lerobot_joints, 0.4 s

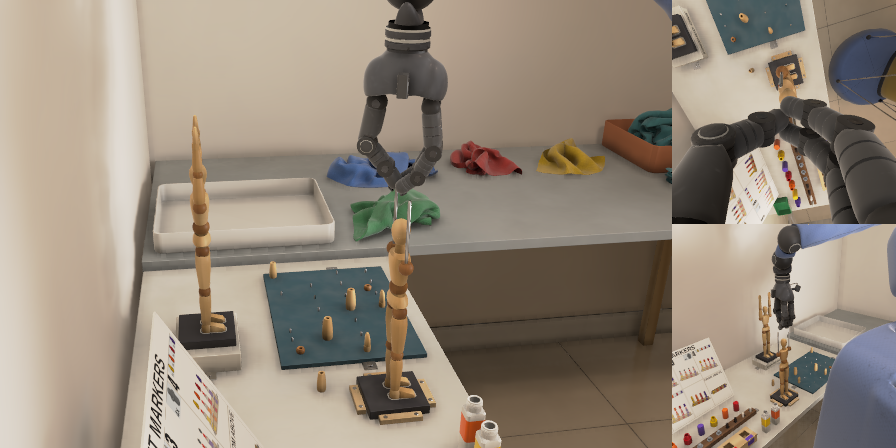R joints 138 16 -114 110 -65 39 -2, 639 42 365, 0 0 -100, -99 -10 0, 0, tips 0 -7 175, 15 6 177, -15 6 177. Torso joints 565. Camera 471 1027 709, 23 -89 -39, -97 -26 2
{"j1.pos": 137.9, "j2.pos": 15.7, "j3.pos": -114.0, "j4.pos": 110.0, "j5.pos": -64.6, "j6.pos": 39.4, "j7.pos": -2.4, "grip.pos": 0, "thumb_x.pos": 0.0, "thumb_y.pos": -6.6, "thumb_z.pos": 175.3, "index_x.pos": 15.2, "index_y.pos": 5.5, "index_z.pos": 177.3, "middle_x.pos": -15.2, "middle_y.pos": 5.5, "middle_z.pos": 177.3, "t1.pos": 564.6}

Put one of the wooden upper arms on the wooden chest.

{"j1.pos": 137.9, "j2.pos": 15.7, "j3.pos": -113.9, "j4.pos": 110.0, "j5.pos": -64.6, "j6.pos": 39.4, "j7.pos": -2.3, "grip.pos": 7, "thumb_x.pos": 0.0, "thumb_y.pos": -23.6, "thumb_z.pos": 181.6, "index_x.pos": 15.2, "index_y.pos": 24.3, "index_z.pos": 183.4, "middle_x.pos": -15.2, "middle_y.pos": 20.3, "middle_z.pos": 182.3, "t1.pos": 564.6}
